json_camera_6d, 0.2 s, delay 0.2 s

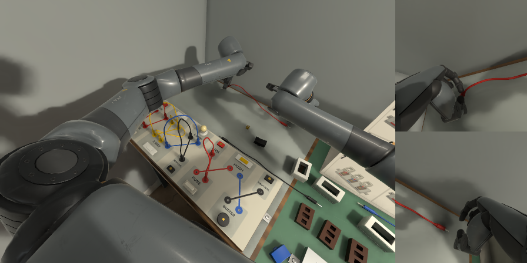R 393 -49 602, 14 72 68, 86 -43 28, 9, tips 17 29 107, 26 65 109, 6 44 75, -13 40 67. L 141 -224 751, -10 70 70, -27 66 -70, 0, tips 17 -34 108, 25 -55 109, 6 -45 63, -14 -43 56. Base. Head 28 52. Camera 1330, -1 -61 -79
{"right": {"position": [0.393, -0.049, 0.602], "rotation": [-0.491, -0.550, 0.675, 0.860, -0.430, 0.275], "gripper": 0.009, "thumb": [0.017, 0.029, 0.107], "index": [0.026, 0.065, 0.109], "middle": [0.006, 0.044, 0.075], "ring": [-0.013, 0.040, 0.067]}, "left": {"position": [0.141, -0.224, 0.751], "rotation": [0.957, 0.263, -0.123, -0.272, 0.659, -0.701], "gripper": 0.000, "thumb": [0.017, -0.034, 0.108], "index": [0.025, -0.055, 0.109], "middle": [0.006, -0.045, 0.063], "ring": [-0.014, -0.043, 0.056]}, "base": [0.000, 0.000, 0.000], "head": [0.490, 0.908]}

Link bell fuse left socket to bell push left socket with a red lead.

{"right": {"position": [0.385, -0.049, 0.622], "rotation": [-0.447, -0.420, 0.790, 0.856, -0.457, 0.241], "gripper": 0.010, "thumb": [0.017, 0.028, 0.107], "index": [0.025, 0.065, 0.109], "middle": [0.006, 0.044, 0.075], "ring": [-0.013, 0.040, 0.067]}, "left": {"position": [0.141, -0.224, 0.751], "rotation": [0.957, 0.263, -0.123, -0.272, 0.659, -0.701], "gripper": 0.001, "thumb": [0.018, -0.039, 0.106], "index": [0.025, -0.050, 0.106], "middle": [0.006, -0.044, 0.064], "ring": [-0.013, -0.042, 0.056]}, "base": [0.000, 0.000, 0.000], "head": [0.489, 0.908]}
